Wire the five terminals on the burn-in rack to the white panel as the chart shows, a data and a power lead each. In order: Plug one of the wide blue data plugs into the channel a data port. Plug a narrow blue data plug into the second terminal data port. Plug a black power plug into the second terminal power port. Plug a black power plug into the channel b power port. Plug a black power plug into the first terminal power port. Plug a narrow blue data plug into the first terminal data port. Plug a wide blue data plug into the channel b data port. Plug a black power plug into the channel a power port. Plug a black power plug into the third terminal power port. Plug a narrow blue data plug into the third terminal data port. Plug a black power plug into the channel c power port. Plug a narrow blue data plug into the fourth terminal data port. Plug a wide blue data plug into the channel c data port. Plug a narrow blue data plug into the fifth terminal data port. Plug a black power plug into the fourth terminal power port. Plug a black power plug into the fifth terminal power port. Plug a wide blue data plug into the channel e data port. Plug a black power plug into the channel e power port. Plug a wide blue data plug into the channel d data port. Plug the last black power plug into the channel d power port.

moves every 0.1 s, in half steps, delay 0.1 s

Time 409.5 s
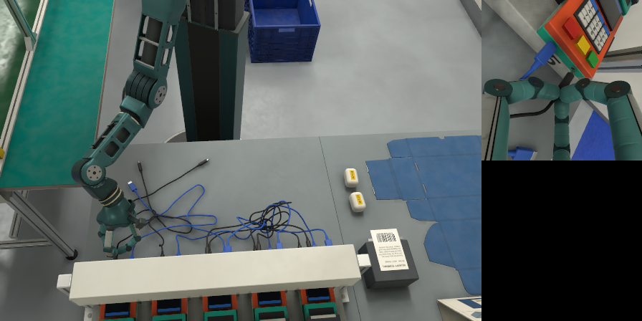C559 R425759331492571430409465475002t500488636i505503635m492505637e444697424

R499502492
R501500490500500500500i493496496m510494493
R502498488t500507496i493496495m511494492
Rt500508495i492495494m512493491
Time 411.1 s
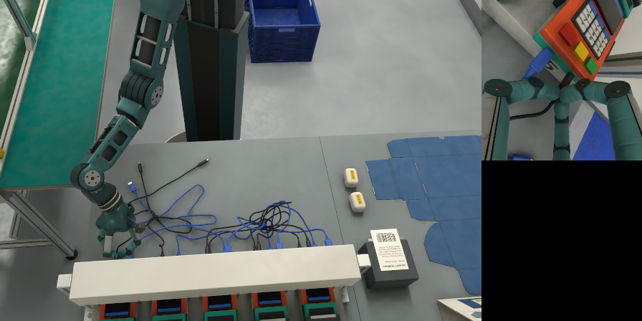C559 R426759329493572431409466475002t500488636i505503635m492505637e443695420

R499500494
R498500500
R499500504
R499500504
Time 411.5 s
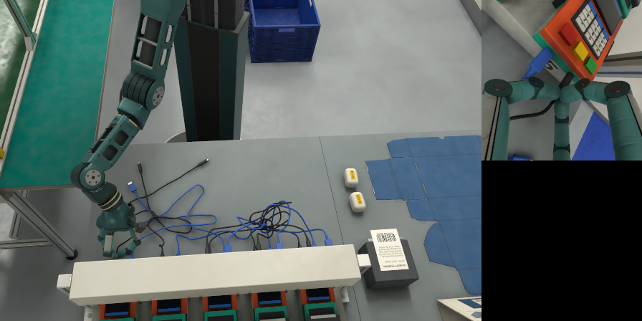C559 R426759329492571430409466475002t500488636i505503635m492505637e443696422

Rt500507495i492496494m511493491
Rt500506496i494496496m510494493
Ri493496495m510494492
hold
Rt500503497i498499497m506497494
R499498504t500495499i507504499m496502497
R499494508t500490501i513507501m490506499
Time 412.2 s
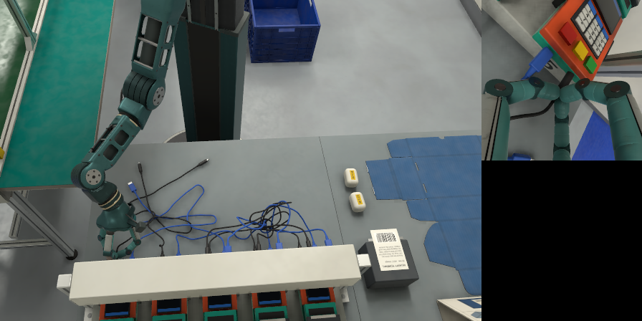C559 R426759329492571430409466475002t500488637i506503635m492505637e444696422

R500486514t500489501i513507502m489506500
R499474520t500491500
R498466524
R500476516t500500499
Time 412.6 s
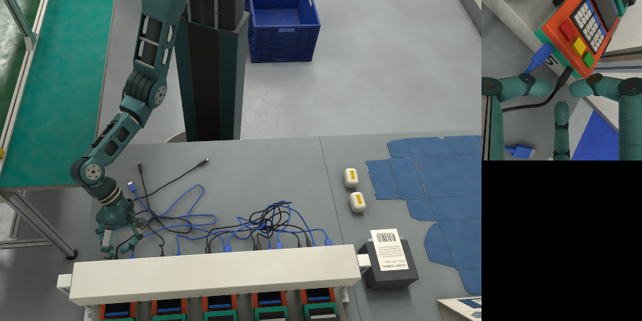C559 R425755333492571430409466475027t500477637i518510636m482511636e445699427

R499492506
hold
hold
hold
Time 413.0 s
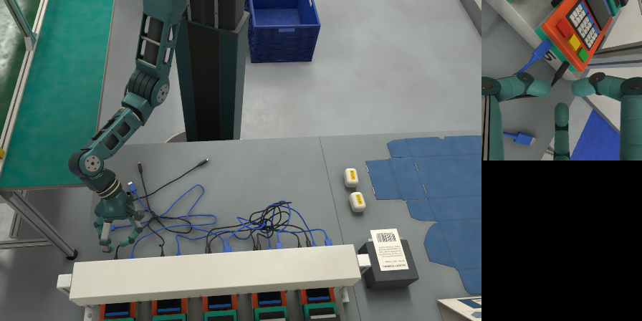C559 R425753334492571430409466475028t500477636i519511637m481511637e445700428

hold
R500484514t500501500i499499499m501499499
R500472530500504502500t500503499i496498498m504498498
R498476538501516504500t500502500i498499500m502499500
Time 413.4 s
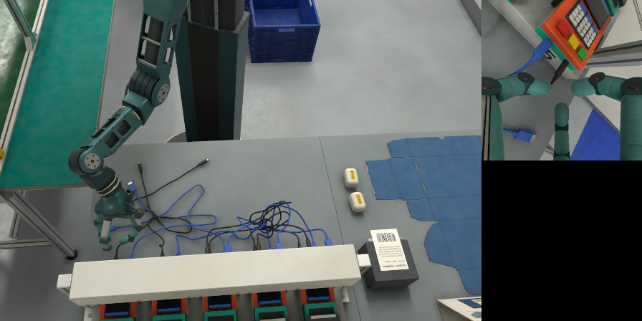C559 R425750337491571431409465476025t500479636i518510636m482510636e447701431

R500486538501528506500i498499499m502499499
R503494535503534505500t500504498i495497497m505497497
R503500531506536503500t500500501i499500500m501500500
R504504527506536501500t500502499i496498499m504498499
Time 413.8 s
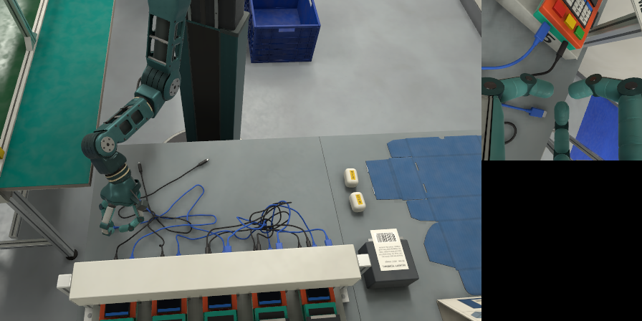C559 R425748345473573437407463496017t500482635i514508634m486508634e453706440

R502506525506534499500t500499501i503501502m498501502
R503508523507534497500t500500501m498501502
R503508523505534497500
R503508523505536495500
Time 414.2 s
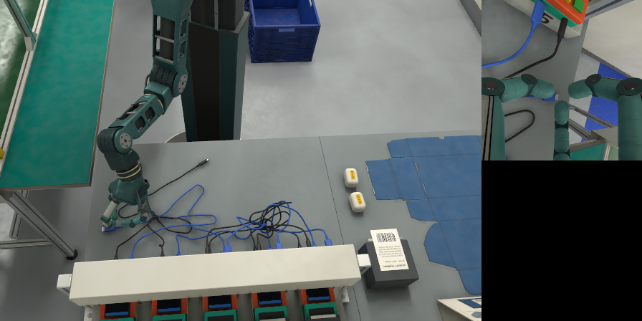C559 R425750351460576449409464519021t500481636i516509636m484509636e457707444

R503508521505536495500
R501508518503534494500
R501510520501534494500
R501512522501534492500
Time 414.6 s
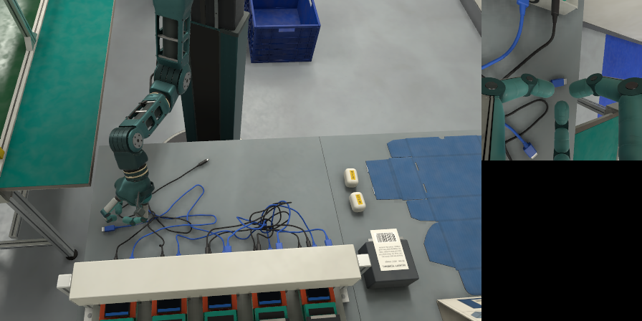C559 R425752355452579463415467541021t500481637i516509636m484509637e459708446

R503512523501534492500
R503514523501534492500
R503516523501534492500
R503520519501532492500
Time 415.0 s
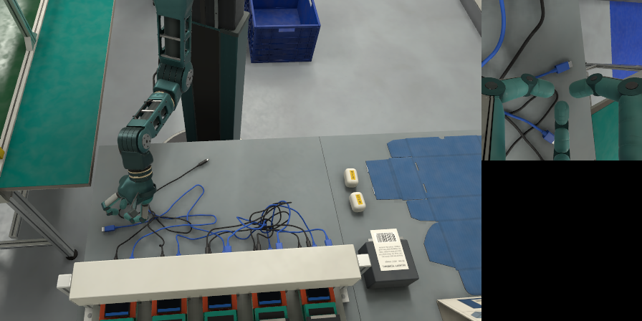C559 R426755361449582476426472561021t500481637i516509636m484509637e460708448

R502524512503528492500
R503526496503516494500
R503524480502506498500
R503516482
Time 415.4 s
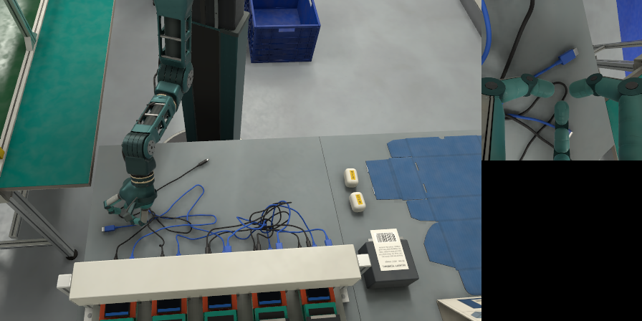C559 R426760361449585485434473570021t500481637i516509636m484509637e460708446

R501504492500500500500
hold
hold
hold
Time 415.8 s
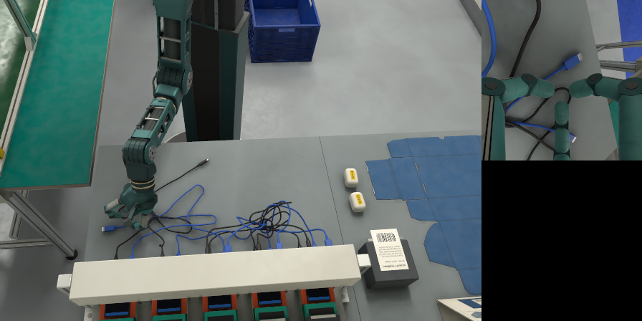C559 R426761360449585485434473570021t500481637i516509636m484509637e460708445

hold
R487510492500506500500
R472518486500512500500
R464524481498516500500
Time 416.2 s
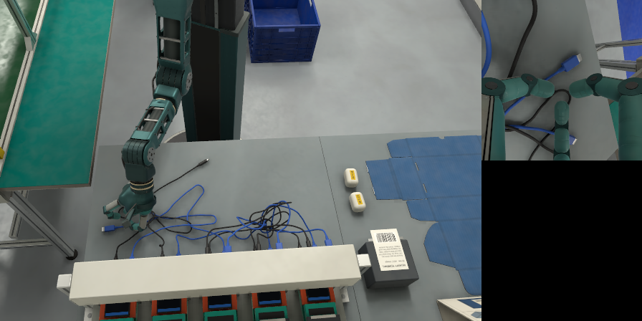C559 R424763358449585487437473573021t500481637i516509636m484509637e459707442

R464526481498514500500
R472528486500508500500
R481530493
R490524497
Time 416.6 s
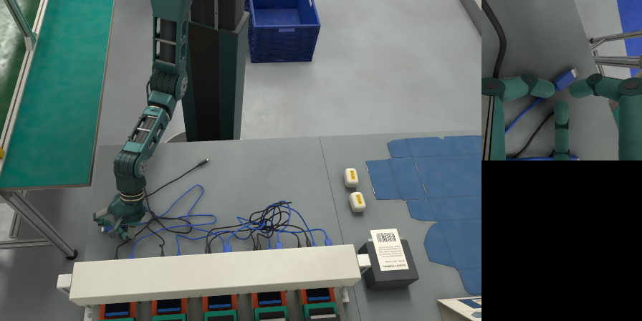C559 R417769355448585491443473577021t500481637i516509636m484509637e457705437

R496518499
R500510500
hold
hold
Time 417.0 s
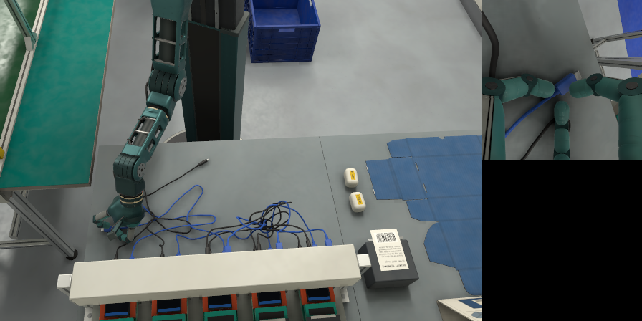C559 R417770355448585490442474577021t500481637i516509636m484509636e456705436

hold
Rt500505500i496498501m503498501
R500508500
Rt500505500i496498500
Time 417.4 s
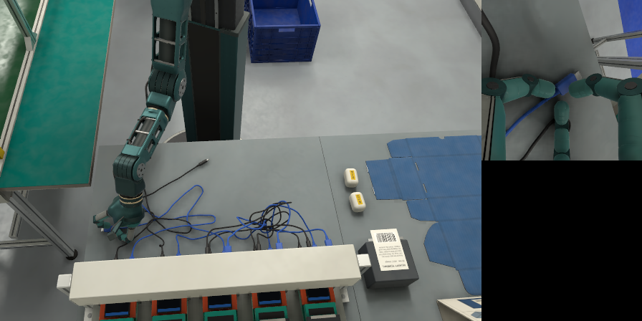C559 R417770356448585491442473577016t500485637i514508637m485509636e456705436

R498508498498500500500t500505500i495497500m504498500
Ri495497500m504498500
Rt500504500m500500499
Rt500505500i495497500
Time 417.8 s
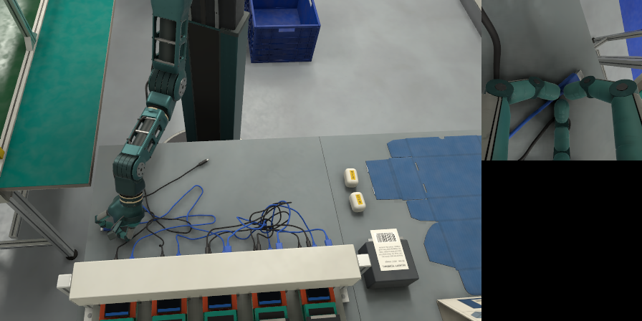C559 R417770356449585491442474577008t500489637i509505637m486508637e456705436

Rt500505500i495497500
Rt500500499i499500500m499500501
Rt500503497i495497496m505497498
Rt500504497
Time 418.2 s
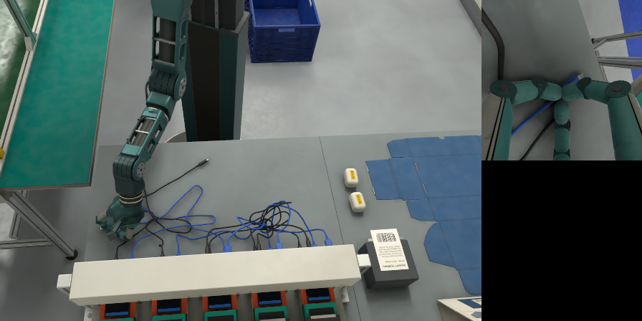C559 R417770355448585490442474577006t500491636i507504637m485509636e456705436

Rm506497498
Rm505497498
Rt500504498i495497497m505497498
Rt500504497i494497496
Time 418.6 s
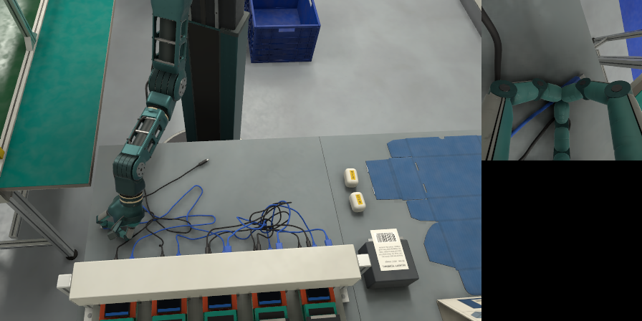C559 R417770356449585491442474577003t500492636i506503636m487508635e456705436

R499502494t500505496i494496495m506496497
R499496494i493496494m507496496
R499486496t500506496
R498474498i492495494m508496496
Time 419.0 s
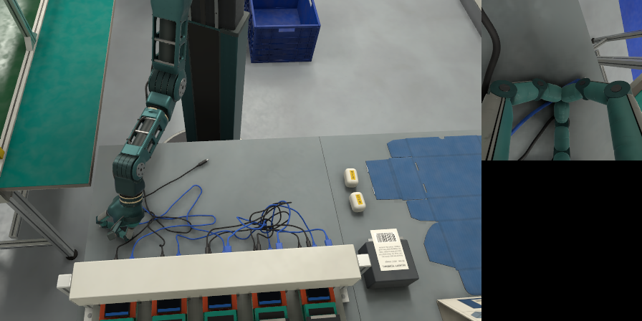C559 R417769355448585490442474577001t500493636i506503636m489507634e456705437

R499462504i493496495m505497497
R501452510498498502500t500506496i492495494m503498498
R502446512495490503500t500507495i491495493m504497497
R507444507495478507500t500508495i490494492m505497496
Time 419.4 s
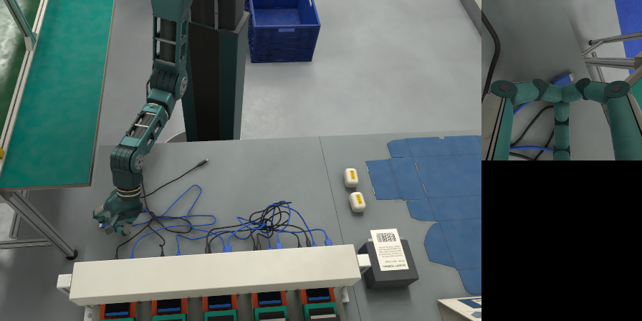C559 R417759357448584487440475576000t500493636i506503636m491505633e457706440

R512446500495470509500
R515454492497466508500
R516462488501464508500m506497496
R516466484501464508500t500503497i495497496m501499499
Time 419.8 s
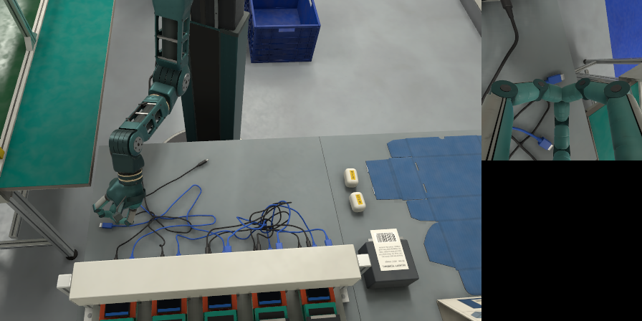C559 R420749355448581472425472560000t500493636i506503636m492505633e458707444

R517470482501466506500t500501499i498499499m498501502
R517472482501466506500t500500499
R517474482501464506500
R516478484501464504500i498499498
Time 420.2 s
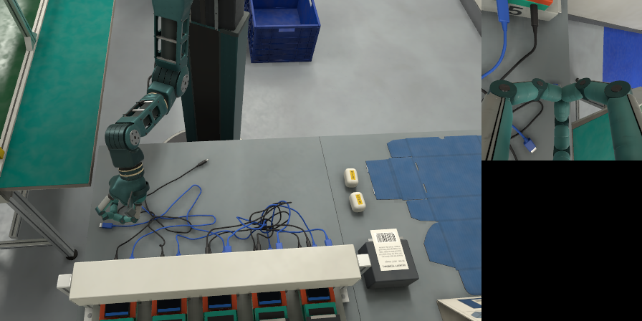C559 R424743351453578459413468538001t500492636i506503636m490506635e457707442

R515478482501464504500
R515478482501466504500
R515480482499466504500t500502500i500500501m503498501
R515480480500464502500
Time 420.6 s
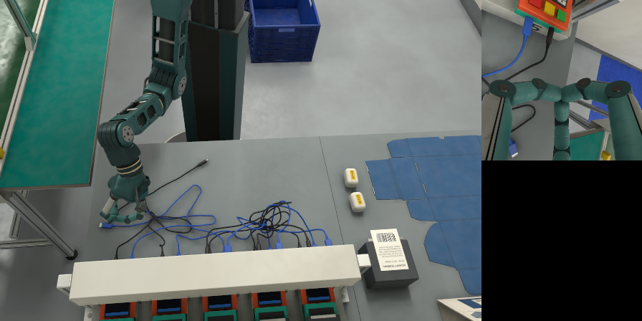C559 R428738347463577448408465514001t500492636i506504636m490506635e455706439

R517480480500464502500m503498501
R517478480498464502500m504498500
R515478480498464502500m505497500
R513480480498468500500t500501498i498499498m503498498
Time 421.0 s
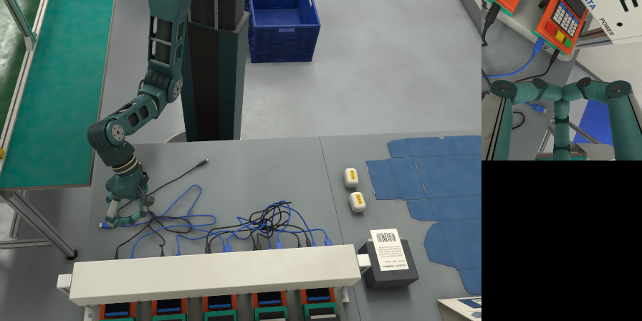C559 R432733342477576439408463490000t500492637i507504637m493504638e453704434

R508490487500482500500i497498497
Rt500502498
R502500500500500500500
hold
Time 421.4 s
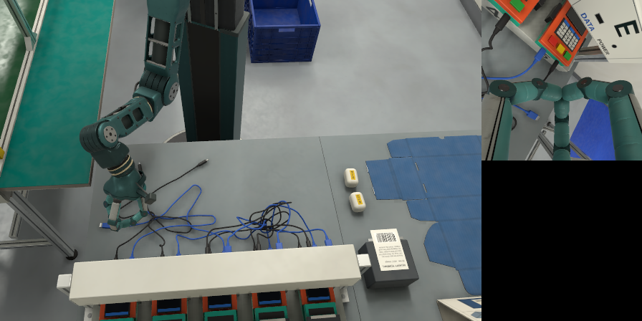C559 R433732340482575437409463482000t500492637i507504637m493504637e451703432

R500502502
R494514515t500497501i502501501m497502501
R490528529502504500500t500484507i516509507m484509507
R489530533504516501500t500471510i526515510m474515510
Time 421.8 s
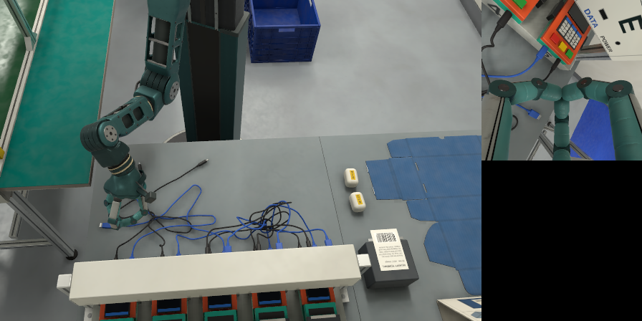C559 R432735344481576437409463483009t500487639i511506639m489506639e452704435

R492526529508530501500t500473507i525514508m476514508
R494522523508536501500t500483503
R497520518508538501500i507504501
R498518516506538499500
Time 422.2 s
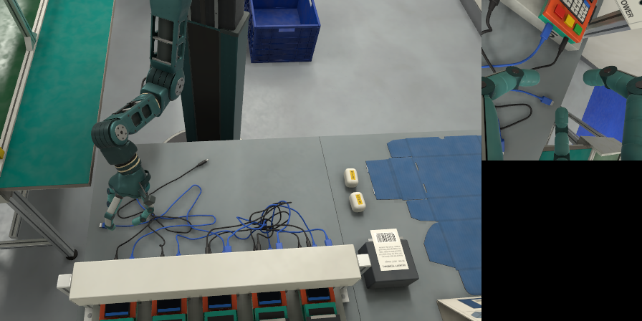C559 R430740349467579448407463504062t500461647i534520647m466520647e455706439

R496516516506538499500
R494514515504538499500
R496514516502538498500
R496516516502536498500
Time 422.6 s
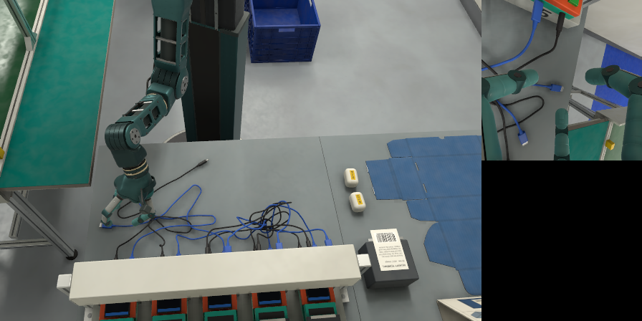C559 R429743353455581462411464529064t500460646i535520647m465520647e458707441

R498516514502536498500
R496516514500538498500
R496514514498538498500
R496516514496538497500
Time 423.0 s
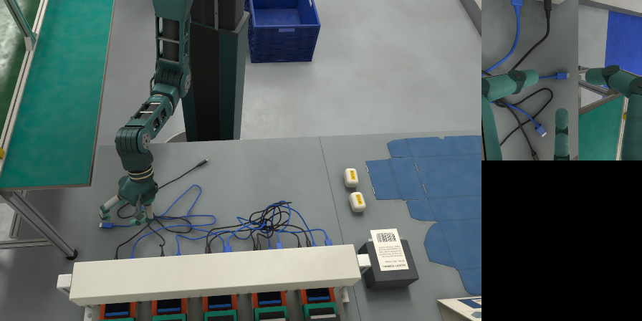C559 R428747356448582476422465552064t500460646i535520647m465520647e459707442

R496516514496538497500
R494518513497536495500
R494518513495536495500
R494522513495536495500
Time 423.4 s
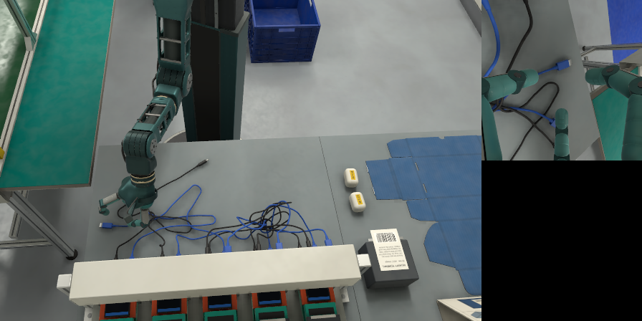C559 R426751360445583489439469573064t500460646i535520647m465520647e460707443

R494524513494536497500
R495528509494534497500
R495530503497530495500
R496530487499520496500
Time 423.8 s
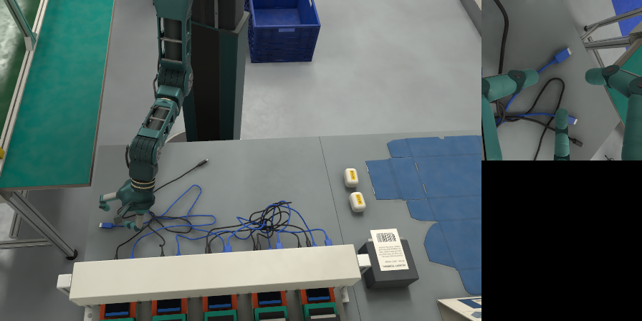C559 R425757362446584500458473587064t500460646i535520647m465520647e461707442

R500530476
R501518478500502500500
hold
hold
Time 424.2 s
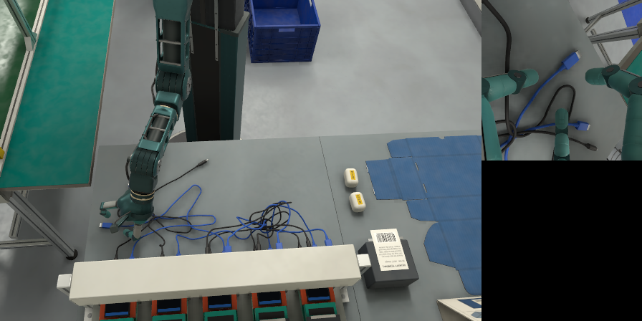C559 R425761358447585503462473588064t500460646i535520647m465520647e460706437

hold
R500496502t500502499i498499497m502499497
R498494500t500506494i493496490m507496490
R492494499t500512490i489494490m511494490
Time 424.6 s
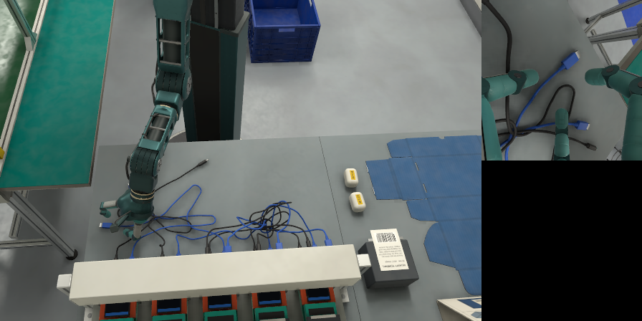C559 R425760358447585502461474588058t500462645i532519643m468518643e460706438

R484496498t500510492i490494493m510494493
R482498497500498500500i491495498m509495498
R480500497t500503499i495497500m505497500
R480500497t500503500i495497500m504497500
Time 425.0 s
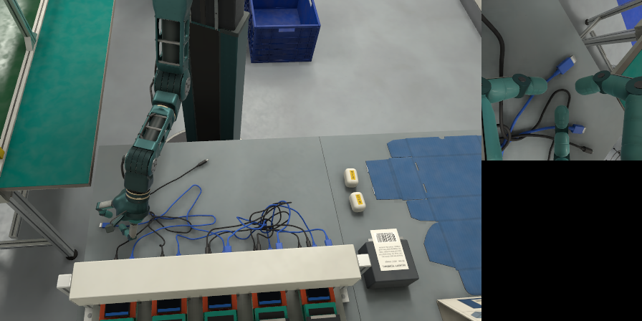C559 R421760358447585502461474588034t500473637i521512637m479512637e459705437

R482500497t500505500i495497500m504497500
R482498497500498500500t500506500
R480498497
R480498499t500501500
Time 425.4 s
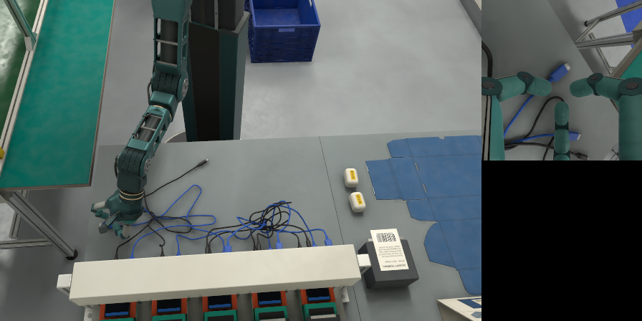C559 R417759357447585501460474588023t500479637i516509637m483510637e458705436

R482502499t500501499i497498498m504498498
R490522499t500502500i500500499m501500500
R496544499i501500500
R500550500
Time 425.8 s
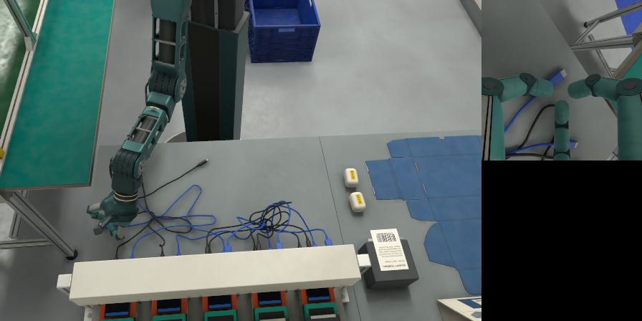C559 R415764357447585501460473588020t500480637i515509636m485509636e457705435

R500542500
R500530500
R500518500
R500508500
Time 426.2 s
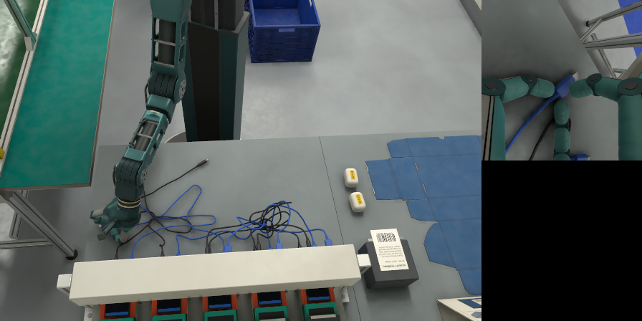C559 R415770357447585501460473588021t500481637i516509636m484509636e456704434

hold
Rm499501501
R500508500
Rt500503500i498499500m501499501
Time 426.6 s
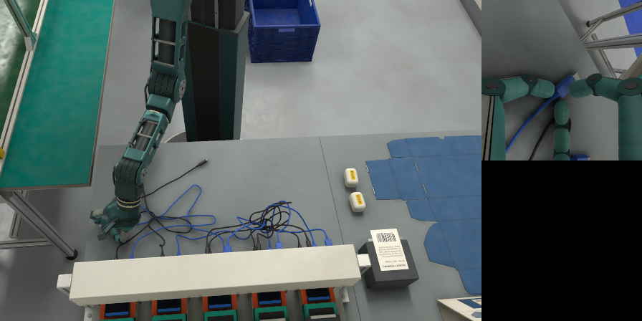C559 R415770357447585501460474588020t500481636i516509636m484509636e456704434

Rt500505500i496498500m503498501
hold
Rt500504500i496497500m504498500
Rt500504500i496497500m504498500
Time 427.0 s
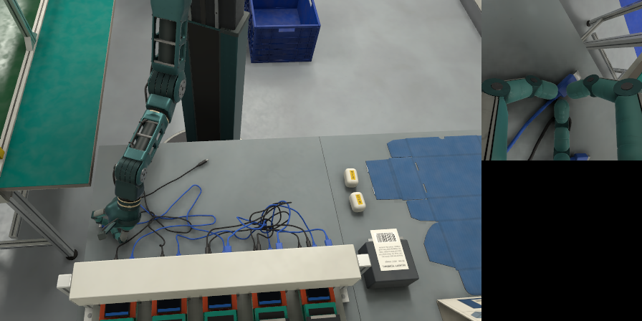C559 R415770357447585502460473587013t500486636i513507637m486508636e456704434

Rt500504500i496497500m504498500
Rt500504500i496497500m499500500
Rt500505500i495497500
Rt500505500
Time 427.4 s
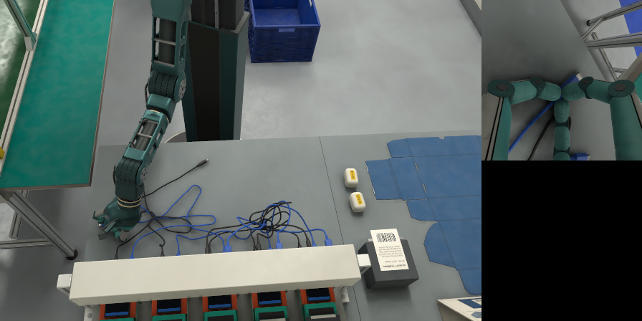C559 R415770357447585502459473587006t500491637i508504637m486508636e456704434

Rt500501499i498499498m503498499
Rt500503497i495497496m507496497
hold
Rt500504497m507496497
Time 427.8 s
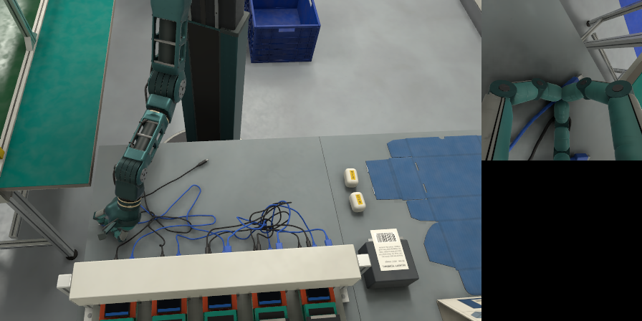C559 R415770357447585502459473587003t500492636i506504636m488507636e456704434

Rt500504497i495497497m506496497
Rt500505497i494497496m507496496
Rt500505496
R494500497t500506496i493496495m508495495
R490492497i492496494m509495494
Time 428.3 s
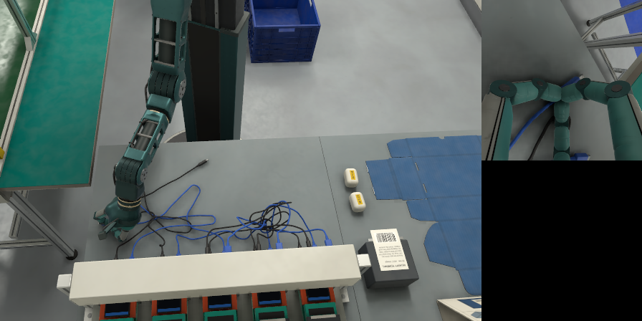C559 R415770357447585502460473587003t500492636i506503636m488507636e456704434

R475486494t500507495
R460480494m509495494
R447476492498496500500t500506496i493496495m507496496
R437476491500492500500
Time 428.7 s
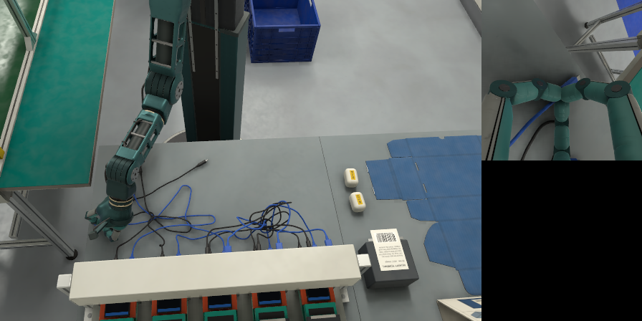C559 R407766356447585500459474587002t500492637i506503636m489506636e453703432

R431474488500488500500
R435472486500486502500m507496495
R467466489497486504500
R503460494495486505500
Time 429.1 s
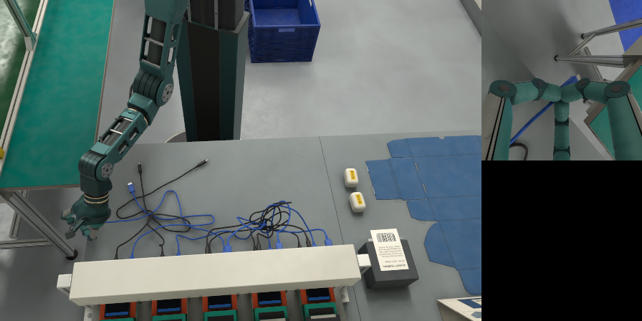C559 R395761354447584496452474584002t500492637i506503636m489506636e448701430

R523452497493480507500
R529446498493472509500
R529446496494468511500
R527454496497466510500t500507495i492495494m508495494
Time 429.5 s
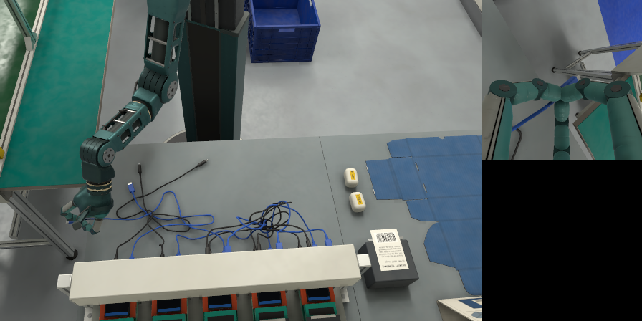C559 R401749352443580480438474574002t500492637i506503636m489506636e451704436

R527462496499466508500t500508494i491495492m509495493
R529464496499466508500i490494492m510494493
R531468497501466508500t500507495i492495493m508495494
R529470496501464508500t500506496i493496495m507496495
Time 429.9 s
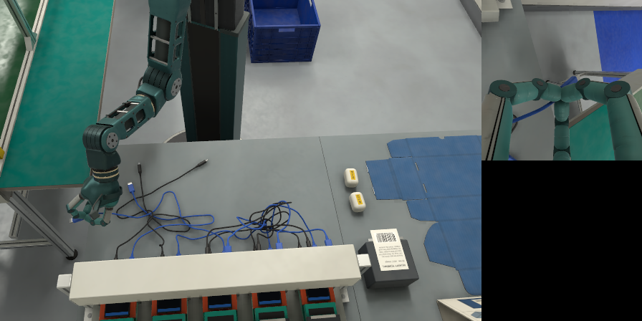C559 R407741351446576465422470556001t500492637i506503636m489506636e453705439

R529474496501464506500
R529476496501466506500
R531478497501466506500
R533480495501464506500
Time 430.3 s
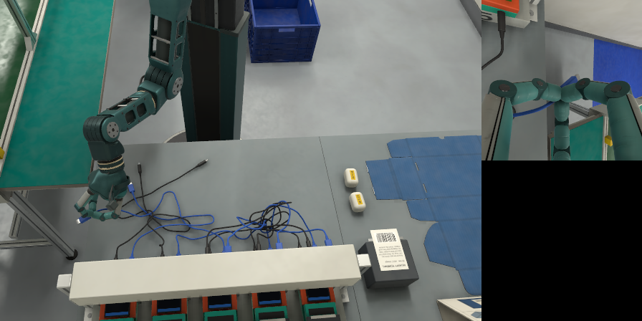C559 R414735350453574452412466534002t500492637i506503636m489506636e453706440

R533482495501464506500t500507495
R531484495499466504500
R531486495499466504500t500506496
R532486491499464504500
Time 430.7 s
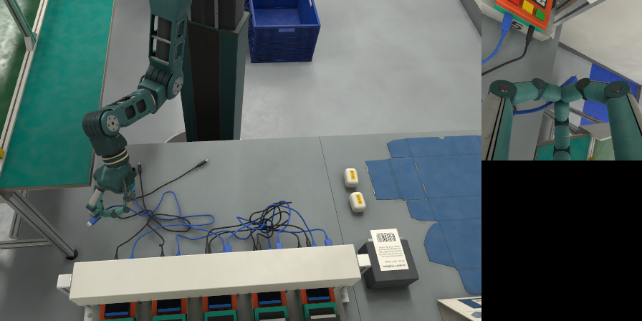C559 R420732348462572442408463513002t500492637i506503636m489506636e453706440

R532486487502464502500
R533488485502464500500t500507495
R532488478502464500500
R530490474502464500500t500506496
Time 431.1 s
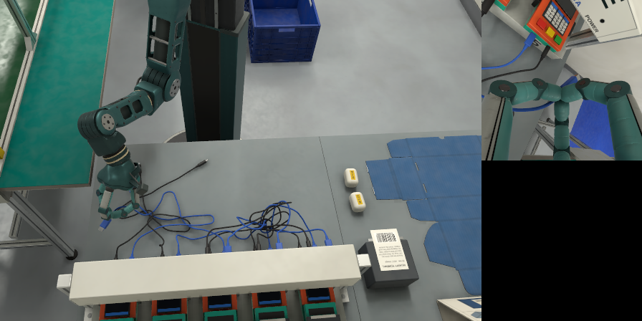C559 R428729345478572434409461488002t500492637i506503636m489506636e452705437

R527492468505466497500
R526496463507466495500
R520498459509470493500
R516500460511476492500
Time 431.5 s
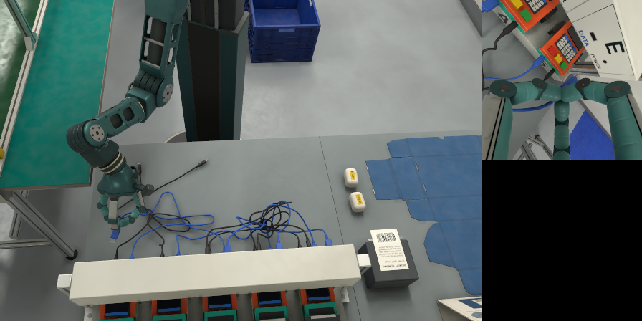C559 R434728338497574433414463464002t500492637i506503636m489506636e448700428

R514500460509486493500t500507495
R514500462505494497500t500506496
R509500477
hold
